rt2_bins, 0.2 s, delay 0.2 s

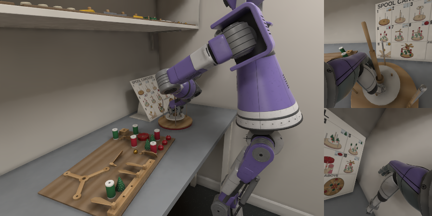R 490 -400 172, 27 -32 -91, 59 -69 42, 96, tips 15 -12 123, 21 106 124, 4 106 125, -13 107 122. L 425 -84 68, 21 -32 -92, -85 -53 -1, 28, tips 15 -16 124, 15 -76 125, 6 -44 73, -10 -41 65. Base. Camera -135 899 501, 53 -78 -33, -84 -54 -4

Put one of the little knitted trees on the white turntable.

0 128 128 128 128 128 128 0 128 128 128 128 128 128 128 128 128 128 128 128 126 131 143 128 128 128 193 127 138 130 127 119 130 128 128 132 128 128 132 128 128 128
